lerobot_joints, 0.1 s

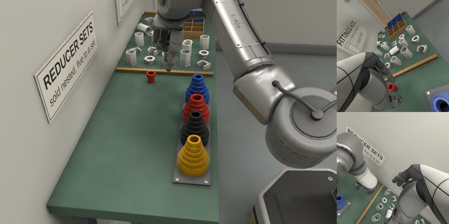R joints 106 51 -60 100 -99 97 -109, 558 -45 314, 0 0 -100, 100 0 0, 104, tips 9 -10 133, 25 112 135, 7 113 135, -11 113 131. L joints 63 37 -42 105 78 -78 -12, 646 26 88, 10 3 -99, -16 99 1, 19, tips 15 -26 134, 16 -76 135, 7 -47 77, -11 -44 71. Torso joints 651. Camera 631 741 469, 2 -79 -61, -100 -2 0
{"right_j1.pos": 106.3, "right_j2.pos": 51.3, "right_j3.pos": -60.4, "right_j4.pos": 100.2, "right_j5.pos": -98.8, "right_j6.pos": 97.3, "right_j7.pos": -109.2, "right_grip.pos": 100, "right_thumb_x.pos": 8.8, "right_thumb_y.pos": -10.0, "right_thumb_z.pos": 133.1, "right_index_x.pos": 24.9, "right_index_y.pos": 112.2, "right_index_z.pos": 134.9, "right_middle_x.pos": 6.5, "right_middle_y.pos": 112.7, "right_middle_z.pos": 135.3, "right_ring_x.pos": -11.4, "right_ring_y.pos": 113.1, "right_ring_z.pos": 131.4, "left_j1.pos": 63.3, "left_j2.pos": 36.9, "left_j3.pos": -41.7, "left_j4.pos": 105.1, "left_j5.pos": 78.2, "left_j6.pos": -78.3, "left_j7.pos": -12.0, "left_grip.pos": 19, "left_thumb_x.pos": 14.5, "left_thumb_y.pos": -25.9, "left_thumb_z.pos": 133.7, "left_index_x.pos": 16.3, "left_index_y.pos": -75.7, "left_index_z.pos": 135.2, "left_middle_x.pos": 7.1, "left_middle_y.pos": -47.3, "left_middle_z.pos": 77.0, "left_ring_x.pos": -10.8, "left_ring_y.pos": -43.8, "left_ring_z.pos": 70.8, "t1.pos": 651.2}

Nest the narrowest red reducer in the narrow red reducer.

{"right_j1.pos": 106.3, "right_j2.pos": 51.3, "right_j3.pos": -60.4, "right_j4.pos": 100.2, "right_j5.pos": -98.8, "right_j6.pos": 97.3, "right_j7.pos": -109.2, "right_grip.pos": 100, "right_thumb_x.pos": 8.8, "right_thumb_y.pos": -9.9, "right_thumb_z.pos": 133.1, "right_index_x.pos": 24.9, "right_index_y.pos": 112.2, "right_index_z.pos": 134.9, "right_middle_x.pos": 6.5, "right_middle_y.pos": 112.7, "right_middle_z.pos": 135.4, "right_ring_x.pos": -11.4, "right_ring_y.pos": 113.0, "right_ring_z.pos": 131.4, "left_j1.pos": 66.5, "left_j2.pos": 31.0, "left_j3.pos": -42.8, "left_j4.pos": 90.9, "left_j5.pos": 82.6, "left_j6.pos": -77.8, "left_j7.pos": -21.1, "left_grip.pos": 19, "left_thumb_x.pos": 14.1, "left_thumb_y.pos": -26.5, "left_thumb_z.pos": 133.7, "left_index_x.pos": 16.2, "left_index_y.pos": -75.5, "left_index_z.pos": 135.2, "left_middle_x.pos": 7.1, "left_middle_y.pos": -47.3, "left_middle_z.pos": 79.0, "left_ring_x.pos": -10.8, "left_ring_y.pos": -43.8, "left_ring_z.pos": 70.6, "t1.pos": 651.2}
